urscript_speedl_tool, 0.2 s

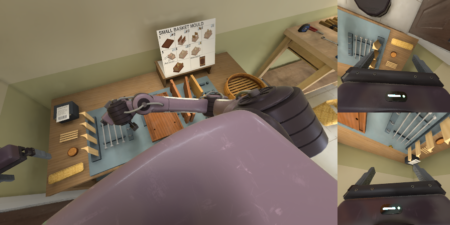R -257 516 295, -49 73 47, -58 13 -80, 110. L -494 489 46, 0 100 0, -80 0 -59, 110. Base. Head -36 61. Camera 823, 0 88 48, 100 0 0

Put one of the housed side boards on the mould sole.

speedl(in_tool([0.042, -0.053, 0.056, -0.28, -0.13, -0.36]), a=5) # right
rq_move(0) # right
speedl(in_tool([0.000, 0.000, 0.000, 0.00, 0.00, 0.00]), a=5) # left
rq_move(0) # left
set_base([0.000, 0.000, 0.00])
set_head([0.00, 0.00])
